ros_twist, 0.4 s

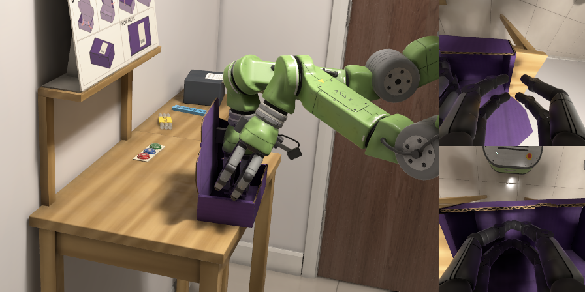R 493 -29 836, 0 6 -100, -7 100 6, 0, tips 18 -5 144, 18 4 145, -18 4 145, -18 -5 145. L 479 103 902, 39 29 -88, -20 95 23, 19, tips 18 22 146, 18 -13 144, -18 -10 146, -18 14 147. Base. Camera 188 1383 1498, 22 -90 -36, -96 -26 6

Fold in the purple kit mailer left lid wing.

right_twist: {linear: {x: 0.001, y: 0.000, z: 0.000}, angular: {x: 0.00, y: 0.00, z: 0.00}}
right_gripper: {position: 0.000}
right_thumb: {thumb_x: 0.000, thumb_y: 0.000, thumb_z: 0.000}
right_index: {index_x: 0.000, index_y: 0.000, index_z: 0.000}
right_middle: {middle_x: 0.000, middle_y: 0.000, middle_z: 0.000}
right_ring: {ring_x: 0.000, ring_y: 0.000, ring_z: 0.000}
left_twist: {linear: {x: -0.006, y: 0.039, z: 0.027}, angular: {x: -0.64, y: 0.75, z: -0.14}}
left_gripper: {position: 0.022}
left_thumb: {thumb_x: 0.000, thumb_y: -0.008, thumb_z: 0.000}
left_index: {index_x: 0.000, index_y: 0.003, index_z: 0.004}
left_middle: {middle_x: 0.000, middle_y: 0.007, middle_z: 0.002}
left_ring: {ring_x: 0.000, ring_y: -0.007, ring_z: 0.000}
cmd_vel: {linear: {x: 0.000, y: 0.000}, angular: {z: 0.000}}
